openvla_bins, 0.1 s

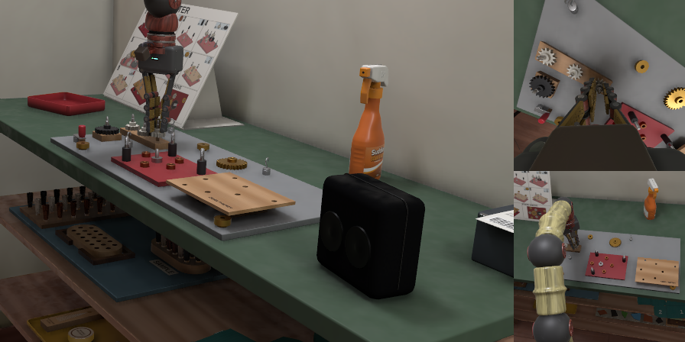R -224 -109 1745, -7 96 26, 93 15 -33, 14. Base. Camera 435, 7 -96 -26

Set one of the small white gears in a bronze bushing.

129 117 121 128 128 128 15 128 128 128
